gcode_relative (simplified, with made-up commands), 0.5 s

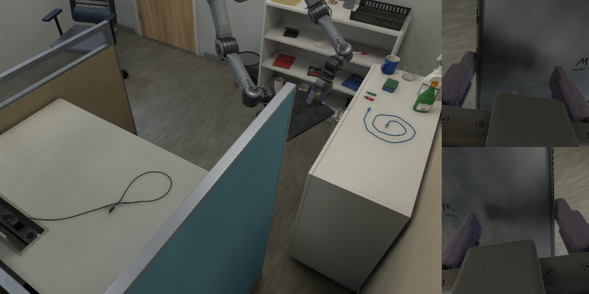R 535 -225 860, 0 41 -91, -2 -91 -41, 94. L 540 38 860, -1 -40 -92, 0 -92 40, 94. Base. Camera 1371 -1197 1953, -56 42 -71, 60 80 -1

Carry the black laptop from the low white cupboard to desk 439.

M100 (base) 8.5 -12.9 -1.6
